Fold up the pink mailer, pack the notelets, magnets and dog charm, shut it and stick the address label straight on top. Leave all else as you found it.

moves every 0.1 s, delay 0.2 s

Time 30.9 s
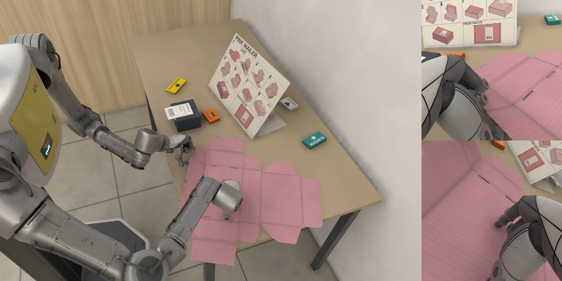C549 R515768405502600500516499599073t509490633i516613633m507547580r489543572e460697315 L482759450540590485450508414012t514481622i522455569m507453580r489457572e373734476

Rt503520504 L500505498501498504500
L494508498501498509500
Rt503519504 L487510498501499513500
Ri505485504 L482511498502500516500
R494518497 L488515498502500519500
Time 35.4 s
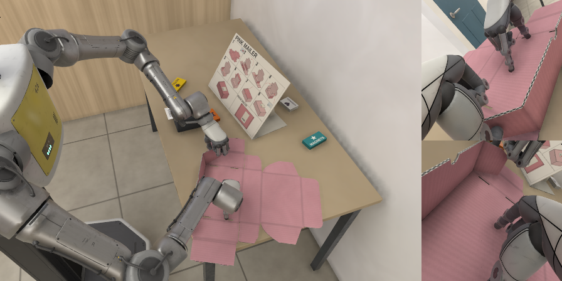C549 R515768406501600501515499599074t509489633i516611635m507547580r489543572e460698314 L508758450511598486438518577011t514481622i522455569m507453580r489457572e426677526

L482496470500522501500
L478498471500521501500
Rt503518504 L476500476500519501500
Rt503519504 L475503481500514501500
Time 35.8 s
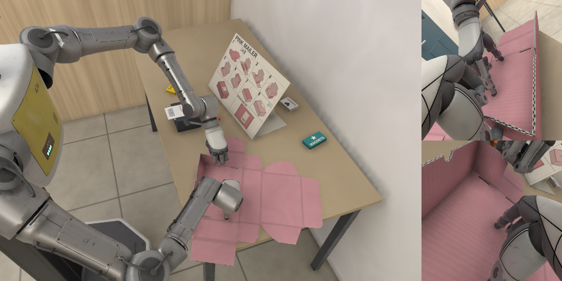C549 R515768406501600501515499599074t509489633i516611634m507547580r489543572e460698314 L505756439507598484467517593011t514481622i522455569m507453580r489457572e439665519

L476505486500509501500
L479505490500506501500e500503499
L483505493500505501500e501500499
L489503496e500502499
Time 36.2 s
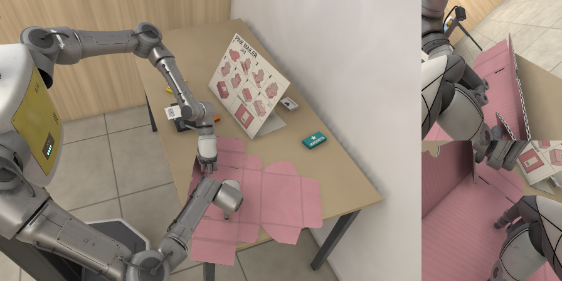C549 R515768406501600501515499599073t509490633i516611634m507547580r489543572e460698314 L495757431504599483487517598011t514481622i522455569m507453580r489457572e439668518

Le499502500
L506500503500499501500
Rt502517504 L517498507500497501500
L526497512500495500500
